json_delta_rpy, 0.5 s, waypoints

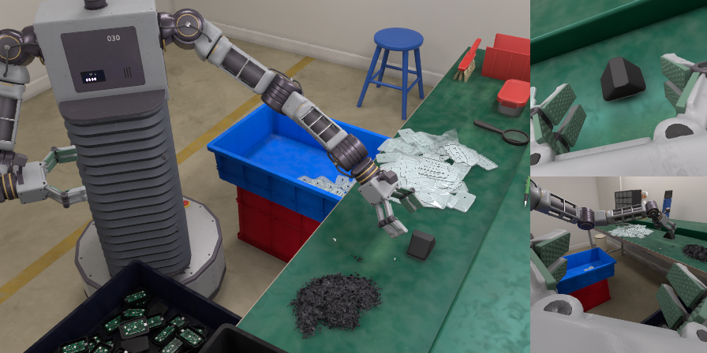R 530 -64 238, -20 98 -7, 92 16 -34, 112. L 725 724 81, 55 54 -64, 70 -71 0, 102. Camera 1664 188 1023, -78 14 -61, 20 98 -3

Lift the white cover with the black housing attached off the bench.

{"right": {"position": {"x": 0.6, "y": 0.3, "z": -0.4}, "rotation": {"roll": 0.1, "pitch": 0.0, "yaw": 0.0}}, "left": {"position": {"x": 38.7, "y": 40.0, "z": -50.3}, "rotation": {"roll": -2.1, "pitch": 2.2, "yaw": 0.5}}}
